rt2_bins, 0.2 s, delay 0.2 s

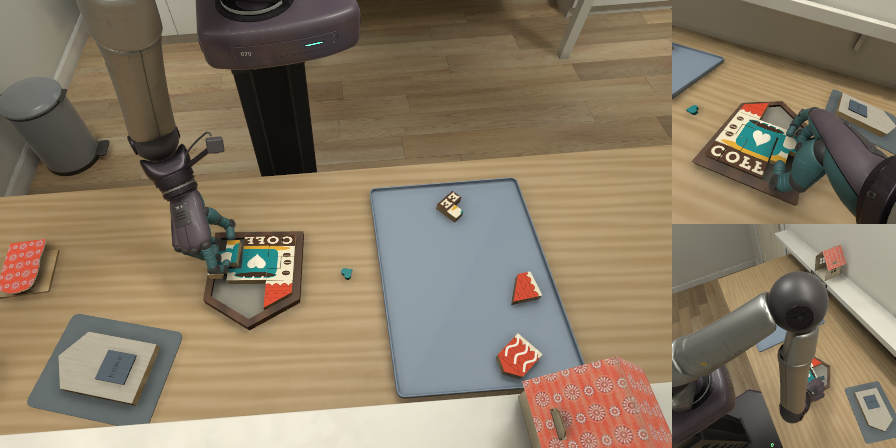R 406 -125 40, 9 42 -90, 98 -20 0, 27, tips 17 18 107, 16 75 108, 6 45 63, -10 42 56, -22 41 51. Base. Camera 856 9 750, -55 7 -83, 19 98 -4

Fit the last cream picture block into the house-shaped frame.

0 129 130 125 128 128 128 226 128 128 128 128 128 128 128 128 128 128 128 128 128 128 128 128 128 128
